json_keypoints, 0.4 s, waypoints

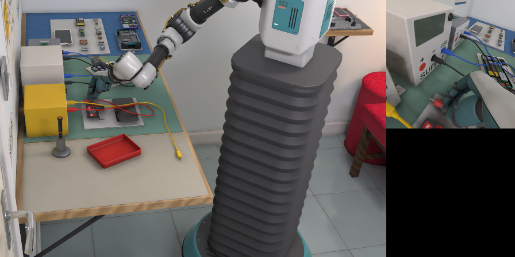R 284 -586 25, 33 -25 -91, -61 -79 0, 0, tips 19 40 123, 23 53 124, 8 54 127, -10 43 56, -22 42 51. Base. Camera 1596 434 1020, -75 -35 -56, -47 88 8
{"arm": {"points": [244.7, -555.5, 134.0, 290.6, -578.0, 25.0, 278.4, -593.8, 25.0], "thumb": [18.6, 40.3, 123.2], "index": [22.6, 52.8, 123.9], "middle": [7.8, 54.1, 126.8], "ring": [-10.1, 43.0, 55.9], "little": [-21.9, 41.6, 50.9]}, "base": [0.0, 0.0, 0.000]}

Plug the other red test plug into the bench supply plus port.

{"arm": {"points": [255.1, -561.3, 136.0, 293.2, -579.1, 23.0, 277.7, -596.8, 23.0], "thumb": [15.4, 35.7, 123.7], "index": [23.4, 58.8, 125.3], "middle": [6.7, 58.4, 125.2], "ring": [-10.0, 41.4, 61.0], "little": [-21.5, 40.6, 55.4]}}
